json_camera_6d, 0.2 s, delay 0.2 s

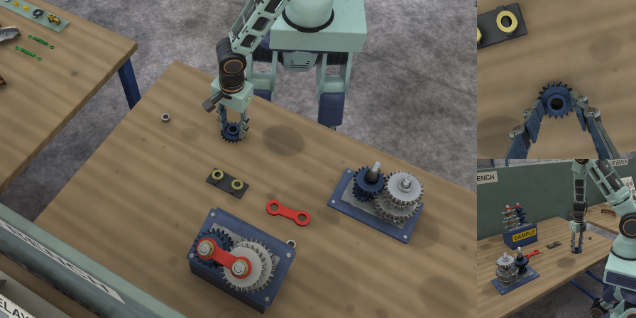R -15 -91 1344, 1 53 85, -86 -43 28, 50. Base. Camera 1131, 0 -52 -85
{"arm": {"position": [-0.015, -0.091, 1.344], "rotation": [-0.511, 0.731, -0.453, -0.860, -0.430, 0.275], "gripper": 0.050}, "base": [0.000, 0.000, 0.000]}

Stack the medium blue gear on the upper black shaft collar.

{"arm": {"position": [-0.015, -0.091, 1.344], "rotation": [-0.511, 0.731, -0.453, -0.860, -0.430, 0.275], "gripper": 0.021}, "base": [0.000, 0.000, 0.000]}
